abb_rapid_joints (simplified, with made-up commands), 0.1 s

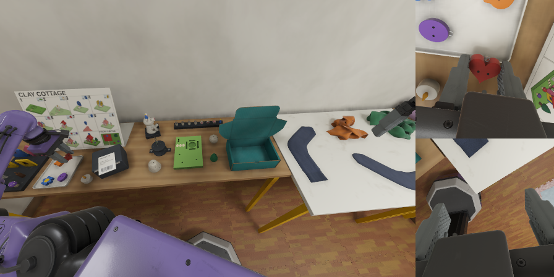R joints 155 -1 -26 77 42 -98 5, 521 -387 1131, 0 0 -100, 0 -100 0, 94. L joints 118 112 71 74 -64 -115 112, 252 751 870, 1 0 -100, 93 37 1, 37. Torso joints 692. Base. Head 18 49. Camera 124 25 1404, 62 21 -76, 32 -95 0
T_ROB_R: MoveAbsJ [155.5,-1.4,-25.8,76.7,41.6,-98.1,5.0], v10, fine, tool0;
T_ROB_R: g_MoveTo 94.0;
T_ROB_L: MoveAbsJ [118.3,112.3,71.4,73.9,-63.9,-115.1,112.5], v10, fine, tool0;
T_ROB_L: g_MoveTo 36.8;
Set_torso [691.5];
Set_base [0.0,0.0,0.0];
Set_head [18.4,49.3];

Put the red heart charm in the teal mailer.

T_ROB_R: MoveAbsJ [155.4,-1.4,-25.7,76.6,41.7,-98.1,5.1], v10, fine, tool0;
T_ROB_L: MoveAbsJ [116.2,114.8,78.0,88.6,-57.7,-124.9,119.3], v600, fine, tool0;
T_ROB_L: g_MoveTo 25.5;
